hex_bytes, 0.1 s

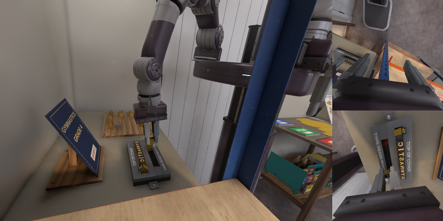R -23 245 443, 11 99 6, -93 13 -33, 17. L 262 56 321, 0 100 0, 60 0 -80, 94. Base. Camera 1166, 3 30 95, 99 -11 0

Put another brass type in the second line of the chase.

8087FA818800800800E4A800800800800800800000800800800
